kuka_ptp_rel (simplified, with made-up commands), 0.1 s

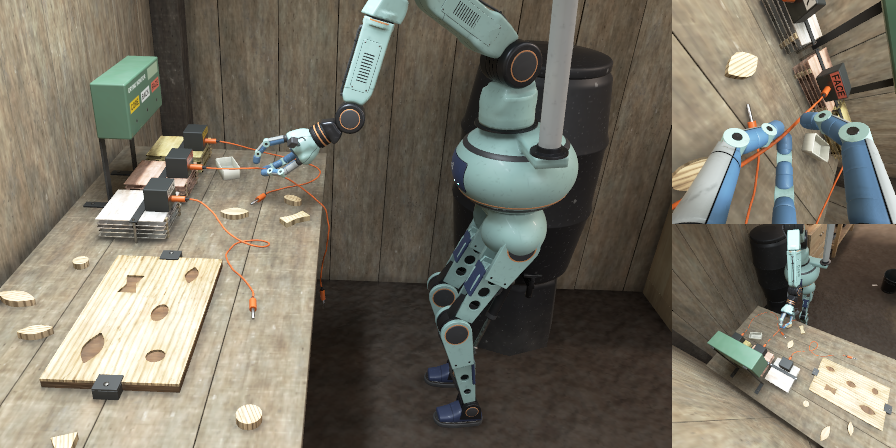R joints -20 45 114 26 -42 49, 611 160 910, 83 1 -56, 30 -86 42, 15, tips 0 -9 147, 25 14 147, -8 5 147. Torso joints 310. Base. Camera 480 1618 1529, -3 -88 -47, -100 2 3

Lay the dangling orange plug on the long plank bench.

PTP_REL {A1 -0.15, A2 -1.06, A3 2.11, A4 -2.75, A5 -1.00, A6 1.38}
GRIP(14.4)
